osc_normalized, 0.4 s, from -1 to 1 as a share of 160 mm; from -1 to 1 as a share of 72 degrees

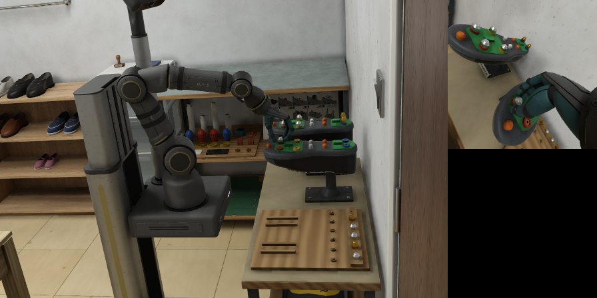R 368 57 192, -1 0 -100, 94 34 -1, 21, tips 12 22 105, 20 56 105, 5 56 105. Base. Camera 515 -1448 790, -20 90 -38, 98 17 -11

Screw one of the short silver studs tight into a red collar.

[0.000, -0.005, -0.008, 0.004, 0.000, 0.659, 0.66, 0.001, 0.026, 0.001, 0.000, -0.029, 0.000, 0.006, -0.031, 0.000, 0.000, 0.000, 0.000]
